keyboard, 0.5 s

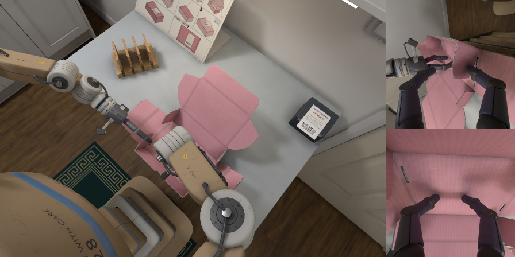R 7 811 180, 14 98 17, -74 -1 68, 43, tips 0 -30 146, 0 30 147. L -129 750 234, 72 49 -49, -31 86 41, 63, tips 0 41 146, 0 -39 146. Base. Camera 1670, 4 94 34, 100 -4 0

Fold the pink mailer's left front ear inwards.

R> z4 L> d21 f15 s51 x2
